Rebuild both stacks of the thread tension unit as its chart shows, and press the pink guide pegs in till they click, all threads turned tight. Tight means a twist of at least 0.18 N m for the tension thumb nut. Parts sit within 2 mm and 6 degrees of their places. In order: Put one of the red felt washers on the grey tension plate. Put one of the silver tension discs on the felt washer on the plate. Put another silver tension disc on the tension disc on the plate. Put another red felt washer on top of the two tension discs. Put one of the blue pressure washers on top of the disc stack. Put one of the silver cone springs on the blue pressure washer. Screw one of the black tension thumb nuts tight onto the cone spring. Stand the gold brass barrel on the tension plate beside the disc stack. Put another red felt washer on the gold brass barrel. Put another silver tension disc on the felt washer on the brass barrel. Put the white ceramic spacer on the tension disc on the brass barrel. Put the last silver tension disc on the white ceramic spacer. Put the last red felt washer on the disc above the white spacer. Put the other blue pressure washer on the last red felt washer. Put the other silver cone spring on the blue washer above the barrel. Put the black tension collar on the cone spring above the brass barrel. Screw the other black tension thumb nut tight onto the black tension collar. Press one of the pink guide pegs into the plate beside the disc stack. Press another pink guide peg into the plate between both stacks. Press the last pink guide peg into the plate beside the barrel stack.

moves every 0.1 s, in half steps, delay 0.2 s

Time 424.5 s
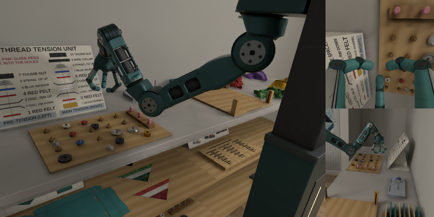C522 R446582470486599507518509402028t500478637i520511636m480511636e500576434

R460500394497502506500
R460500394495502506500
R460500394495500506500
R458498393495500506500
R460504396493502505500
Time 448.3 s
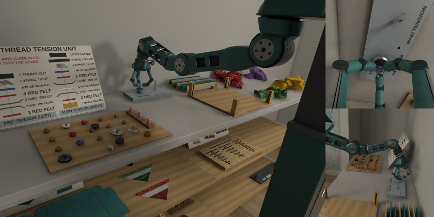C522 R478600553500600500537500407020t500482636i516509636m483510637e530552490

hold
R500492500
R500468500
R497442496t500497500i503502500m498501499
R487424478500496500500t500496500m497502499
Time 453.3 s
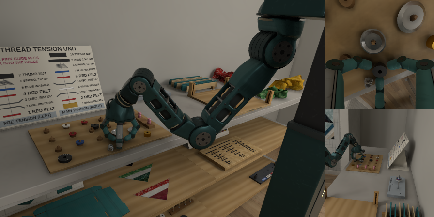C522 R474611423500600500593500462035t500475636i523513636m477513636e540596424

Rt500503500i496498500m504497500
Rt500499499i498499499m502499498
Rt500502498i495497497m505497496
Rt500504496i492495494m508495494
Rt500505497
Ri493496496m507496496
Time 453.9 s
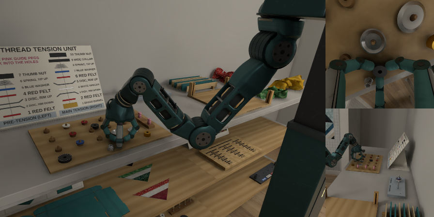C522 R474611423500600500593500462027t500479636i519511636m481511636e540596424

hold
hold
R500488500
R500476500
R500460500500500502500
R500444500499500504500
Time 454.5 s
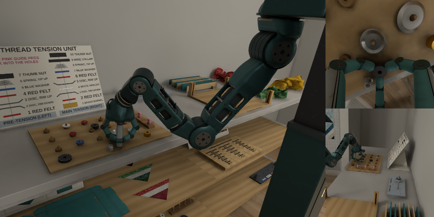C522 R474611423500600500593500462025t500479635i518510635m482510635e540596424

R502420500498500514500
R501404504499500522500
R493408521499504522500
R480422544500510518500
R464454572499516508500
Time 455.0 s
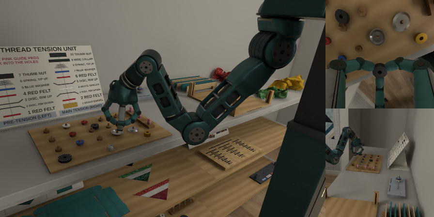C522 R473593423490599499592509462025t500479635i518510635m482510635e533591423

R456484591500520500500
R457498599501522496500
R461500600501522496500
R467500603501520496500
R470500603501520496500
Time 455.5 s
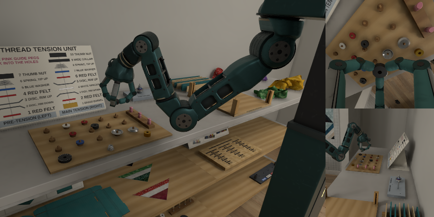C522 R464583442484599501585515449025t500479635i518510635m482510635e524584432

R474500606500520498500i494495496m506495496
R480500606500520498500i494495496m506495496
R486498607501518496500i494495496m506495496
R492498606501518496500i494495496m506495496
R498500607500518498500i494495496m506495496
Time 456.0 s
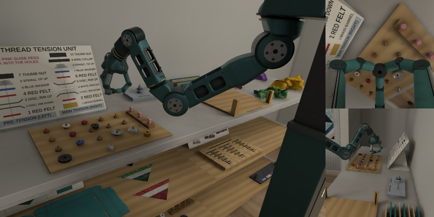C522 R457583470488599503575511434025t500479635i518510635m482510635e520576447

R504500607498518498500i494495496m506495496
R510498608499518496500i494495496m506495496
R514498607499518496500i494495496m506495496
R521500606500518498500i494495496m506495496
R525500604500518498500i494494496m506495496
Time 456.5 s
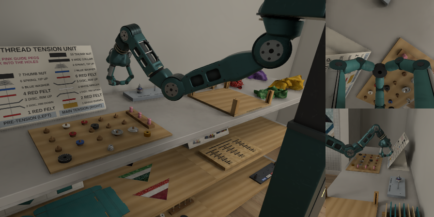C522 R457582499493600503563507423025t500479635i518510635m482510635e519568462

R531500603498518498500i494494496m506495496
R535498601499518496500i494494496m506495496
R541498600499518496500i494494496m506495496
R546498597498516498500i494494496m506494496
R550500595498516498500i494494496m506494496
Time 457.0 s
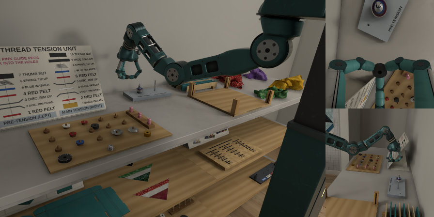C522 R464583527497600502550503413025t500479635i518510635m482510635e522558477

R549502589498516498500i494494496m506494496
R538510567500512498500i494494496m506494496
R523520541500508500500i494494496m506494497
R510516517i494494496m505494497
Ri494494496m505494496
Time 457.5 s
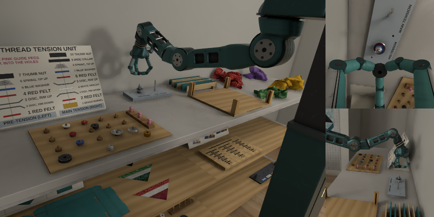C522 R476583550500600500537500407025t500479635i518510635m482510635e527546490

R500500500502500500500i494494496m506494496
Ri495494496m506494496
Ri495494496m505494496
R500498500i495494496m505494496
Ri495494496m505494496e498504502
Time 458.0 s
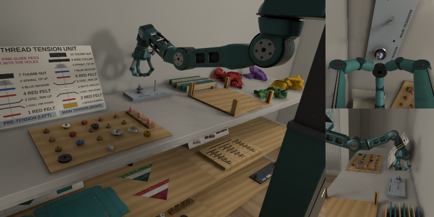C522 R478585552500600500535500406025t500479635i518510635m482510636e528547490

Ri495494496m505494496e498510504
Ri495494496m505494496e496514503
Ri495494496m505494496e496512503
Ri495494496m505494496e496512503
R500500500i495494496m505494496e498508504
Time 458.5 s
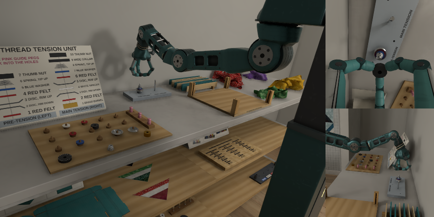C522 R478585552500600500535500406025t500479635i518510635m482510636e528548491

Ri495494496m505494496e498504502
Ri495494496m505494496
Ri495494496m505494496
Ri495494496m505494496
Ri495494496m505494496
Ri495494496m505494496
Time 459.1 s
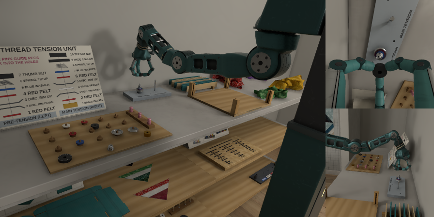C522 R478585552500600500535500406025t500479635i518510635m482510635e527550491

R500504500i495494496m505494496
R502516500504500502500i495494496m505494496
R502524500505500505500i495494496m505494496
R502530500i495494496m505494496
R500528500i495493496m505494496
R500528500i495493496m505494496
R500528500i495493496m505494496
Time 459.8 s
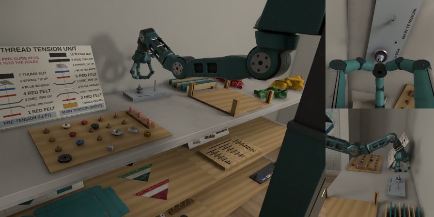C522 R478589553498600502535503407025t500479635i518510635m482510635e528556490

R500526500i495493496m505494496
R500520500i495493496m505494496
R500510500i495493496m505494496
Ri495493497m505494497
Ri495493497m505494497
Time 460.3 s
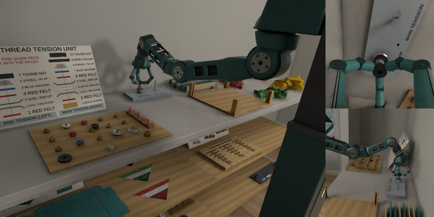C522 R478597553498600502535503407025t500479635i518510635m482510635e529560490

Ri496493497m505494497
R500502500500510500500i496493497m505494497
R500502500500536502500i496493497m505494497
R500502500500558502500t500505497i496493496m505494496
R500502500498566502500i496493496m505494496
R500502500498558502500t500503498i497496498m503496498
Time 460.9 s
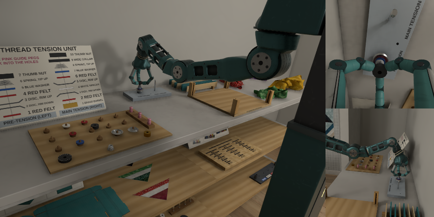C522 R478597553497600503525503403025t500479635i518510635m482511636e528559489

R500500500500536500500t500501500i499499500m501499500
R500498500500516500500t500499500i501500500m499500500
R500498500500508500500t500498500i501501500m499501500
R496498501500500500500t500498500i502501500m498501500
R484498502502486500500t500498500
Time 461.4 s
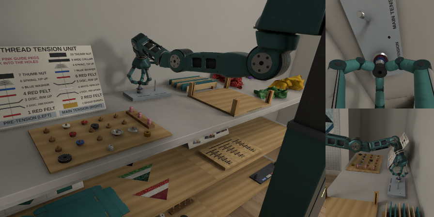C522 R478597553497600503484502401027t500479635i519511635m481511636e524548489

R476500495502476500500t500498500
R475500475502474500500
R479502459500474500500
R503502474500474498500
R538502503500472498500t500503499
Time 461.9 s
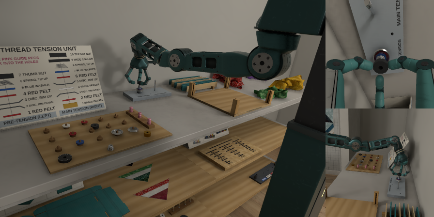C522 R474596551497600503496503400034t500475635i523513636m479512636e523550488

R562500520500470500500
R579502525500470498500t500505498
R548502520500472500500t500508496
R489498525502472500500
R456500531502478500500t500499500
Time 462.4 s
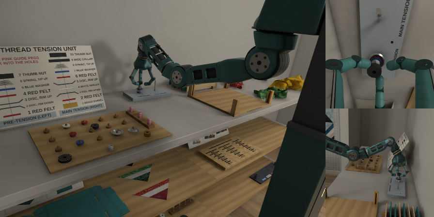C522 R480597551497600504520504402035t500471637i521512635m479512636e530566488

R452500540
R466502544500500500500m504497498
R482498518m504498497
R493494475m501499499
R495498447t500499501i501501501
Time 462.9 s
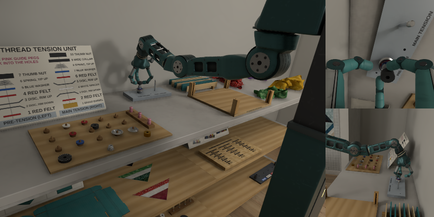C522 R476597559497600503537504407033t500476635i521512635m478513637e529551492

R488502436m499501501
R485504442
R511502479i496497499
R543500514
R563500526i499500500
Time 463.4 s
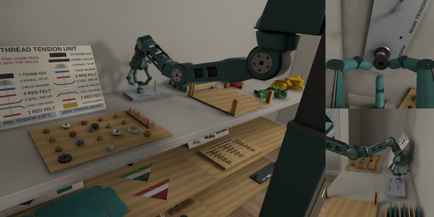C522 R474597549496600504537505407036t500475636i525514637m478513636e527563486

R567504529
R523502525t500507497
R472496529t500503499
R452498530t500501500
R456500541t500500501
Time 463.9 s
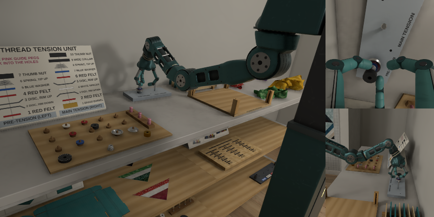C522 R484597553496600503537504407035t500474636i522512636m477513636e533567490

R472502533m505497498
R488498496
R495496459
R492500440m500500501
R482502435
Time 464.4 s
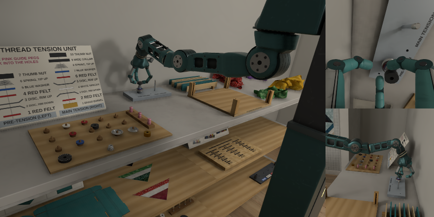C522 R475597558497600503537504407034t500475637i522512636m478513636e528551492

R495504459m499500500
R528502500
R557500524
R571500527t500500499
R545502524t500506497
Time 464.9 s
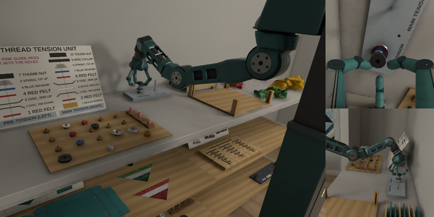C522 R475597548496600504537505407035t500474637i522513637m478513636e529565487

R491500525t500505497
R458498529t500501499
R453500536
R464502542t500499501m505497499
R480500516m505497499
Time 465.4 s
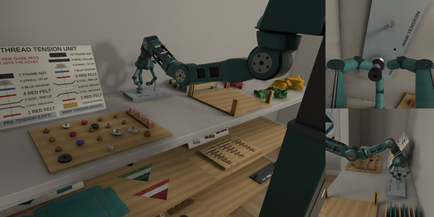C522 R481597553497600503537504407037t500475636i522513637m474515637e531561490

R493496475m502499500
R495498447
R488502438m499501500
R485502444
R511502479
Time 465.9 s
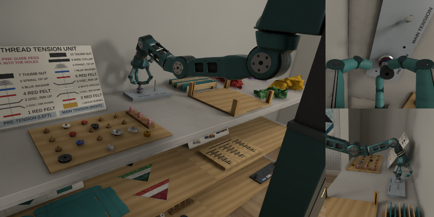C522 R476597554497600504537505407036t500474637i525514638m479512637e528557490

R545502514
R563500524
R563502526t500504498
R519502525t500507497
R468498528
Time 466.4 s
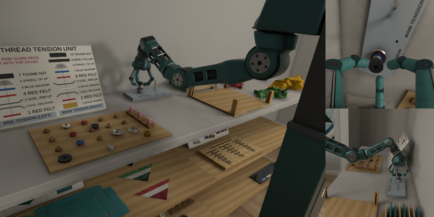C522 R478597549496600505538506407038t500469639i522513637m478513637e531567488

R452500530t500501500
R458500541t500499500m504498498
R474502533m505497498
R488498496
R495496459m501500500
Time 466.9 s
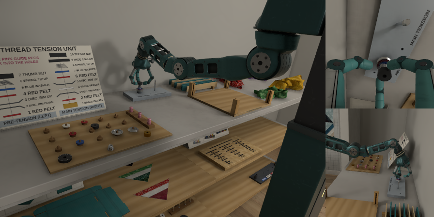C522 R476598557497600503537504407036t500475636i522513637m476514637e529554492

R492500440
R482502433
R497502459
R528502500
R555500523
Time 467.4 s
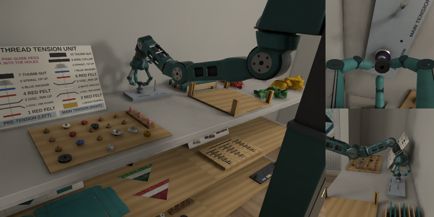C522 R474597549496600504537505407036t500474636i525514638m478513636e528562487

R573502528
R545504524t500506498
R488498527t500506498
R456496531t500502500
R453498536t500500501
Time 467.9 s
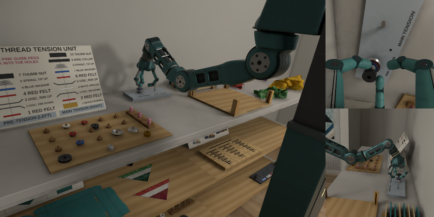C522 R484598552497600504537505407036t500472637i522513637m478513636e533568489

R466504542t500499500m505497498
R482502516t500499500
R493496475
R500498454m499500500
R510500467
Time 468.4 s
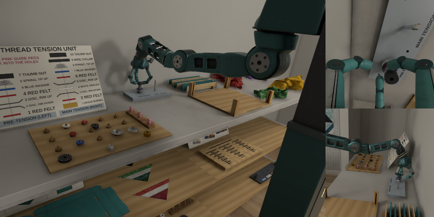C522 R475598559497600503537504407034t500474636i522513637m478513636e528550493

R514502484i498499499
R511502495i498499499
R506500501
hold
hold
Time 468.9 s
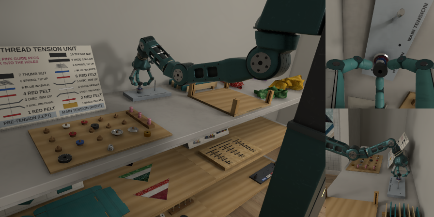C522 R477598552496600504537505407035t500474636i523513637m477513636e530562489

R488500500
R478500499
R477500477
R481500457
R506502472i496498498
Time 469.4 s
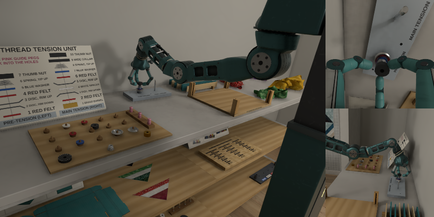C522 R476597553497600503537504407037t500474636i525514637m477513636e528560489

R537502507
R559502524i499500500
R569502527
R531504524t500507497
R476498527
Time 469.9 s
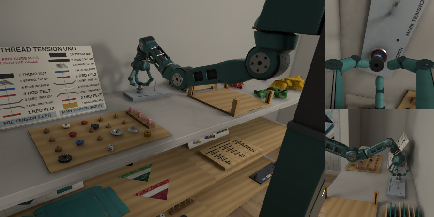C522 R479597550496600505537506407039t500468638i522513636m477513636e531567488

R454498530t500501500
R457500539m504498499
R469502536m505497498
R485500504t500499500m504497498
R494496465m501499500
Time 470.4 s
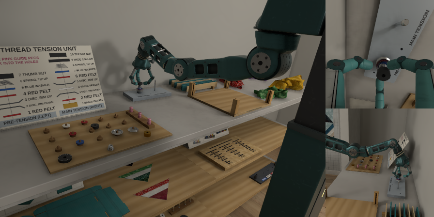C522 R477598557497600503537504407036t500475636i522513636m475514637e529555492

R494500441
R484500435
R492502453
R521502493i496498498
R552500521i499499499
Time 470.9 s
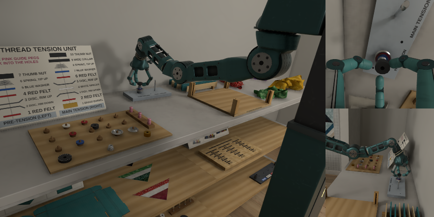C522 R474597550496600504537505407037t500474636i525515638m478513636e528562487

R569500525
R553502523t500506498
R499500524
R460498531
R451498534t500499500
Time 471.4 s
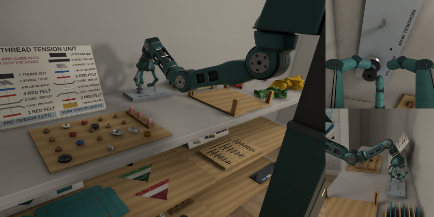C522 R483598551497600504537505407036t500472637i522513636m478513637e533569489

R462502541t500499500
R477502523m504497497
R492498485m502499499
R494496451
R490500438m500500501
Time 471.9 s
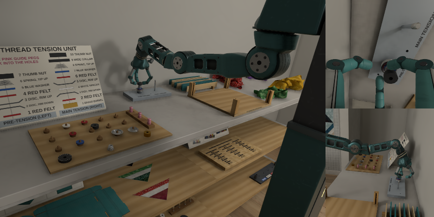C522 R475598559497600503537504407035t500474636i522513636m478513637e528550493

R484502439500498500500
R500500482500490500500m499500500
R525498525500482498500
R530498536
R516500518
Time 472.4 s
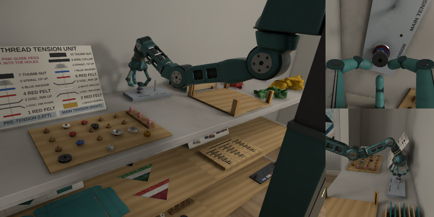C522 R474598547496600504538505408035t500474636i523513636m478513637e528564487

hold
hold
Rt500502500i498499500m502499500
Rt500504500i496498500m504498500
Rt500504500m504498500
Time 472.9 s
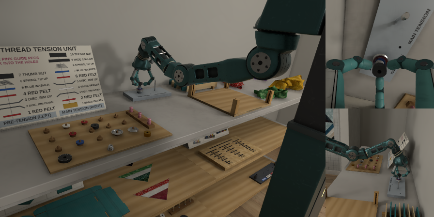C522 R478598552497600504545505411035t500474636i522513636m478513636e530563489

Rt500504500i496498500m504498500
Rt500499500i496498500m502499500
Rt500501499i497498498m503498498
Rt500506496i491495494m509495494
Rt500509495i489493492m512493492
